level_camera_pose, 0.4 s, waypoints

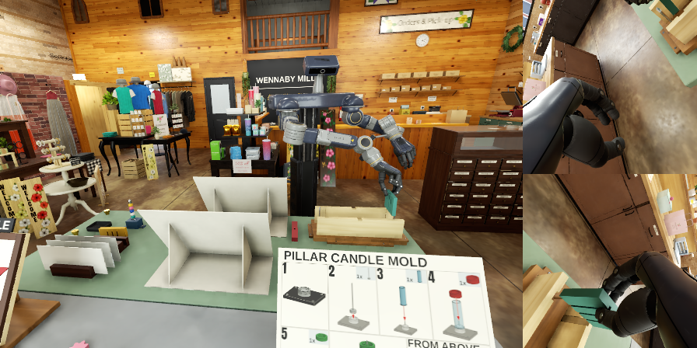R 537 407 962, -6 91 -41, 99 1 -13, 10, tips 16 32 124, 24 58 125, 7 56 125, -11 43 56, -22 42 51. L 708 347 1172, 34 94 0, -1 0 100, 24, tips 15 -27 124, 24 -66 125, 6 -66 125, -10 -40 66, -21 -39 60. Base. Camera 1446, -1 30 95, 100 3 0
R634602491494591459599501487010t500500500i500500500m500500500r500500500l500500500 L677587543534594500499500600024t500500500i500500500m500500500r500500500l500500500 B500500500

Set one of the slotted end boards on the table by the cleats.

R634604491493591459599501487000t500508498i500498499m499494497l501500500 Li500500501r500499500l500500499
